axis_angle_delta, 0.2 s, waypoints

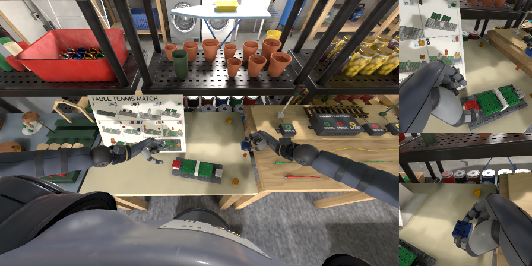R 477 -119 892, -13 70 -70, 98 18 0, 14, tips 16 26 124, 15 66 125, 7 45 63, -10 42 56, -22 41 51. L 350 224 892, -2 -75 -66, -100 3 0, 32, tips 15 -15 125, 15 -79 125, 6 -44 75, -10 -40 66, -22 -39 60. Camera 120 15 1455, 55 12 -83, 22 -98 0

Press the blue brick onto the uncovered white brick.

right position: -1.2 -4.1 0.0; rotation: 0.00 0.00 -1.00 5.0; gripper: 0.0; thumb: 0.3 3.3 -1.2; index: 0.6 -3.2 -1.4; middle: 0.0 -0.1 0.0; ring: 0.0 0.0 0.0; little: 0.1 0.0 0.1
left position: 1.8 -3.1 0.0; rotation: 0.00 0.00 -1.00 5.0; gripper: 3.2; thumb: 0.0 0.0 0.0; index: 0.0 0.0 0.0; middle: 0.0 0.0 0.0; ring: 0.0 0.0 0.0; little: 0.1 0.0 0.0
